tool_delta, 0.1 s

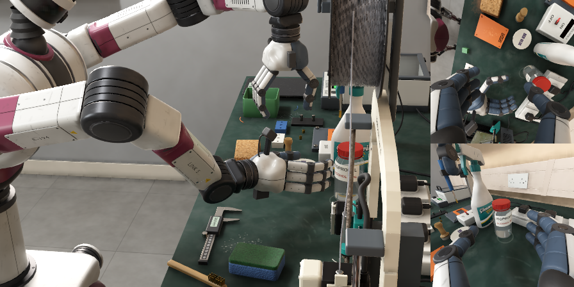R 172 622 1264, 86 14 49, 49 -1 -87, 87, tips 0 -53 145, 23 52 147, 0 52 147, -23 52 147. L 130 519 1348, 0 100 -1, 99 0 17, 80, tips 0 49 145, 23 -48 147, 0 -48 147, -23 -48 146. Camera 1496, -2 41 91, 100 4 0

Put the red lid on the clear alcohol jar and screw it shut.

done
